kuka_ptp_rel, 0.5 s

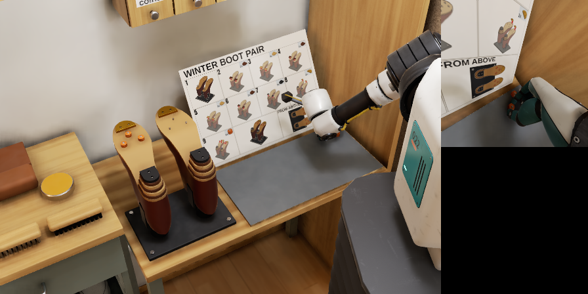R joints -38 50 71 22 -61 132, 36 -684 763, 0 -1 -100, -58 -81 1, 3, tips 15 33 125, 15 60 126, 6 44 71, -10 40 63, -21 39 57. Torso joints 459. Base. Camera 368 581 1912, -1 -73 -68, -100 6 -4

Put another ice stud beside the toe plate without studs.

PTP_REL {A1 -4.69, A2 3.51, A3 4.62, A4 2.74, A5 -0.56, A6 3.40}
GRIP(0.0)
SET_middle({middle_x 0.1, middle_y 0.1, middle_z -2.6})
SET_ring({ring_x 0.1, ring_y 1.0, ring_z -1.6})
SET_little({little_x -0.4, little_y 0.8, little_z -1.5})
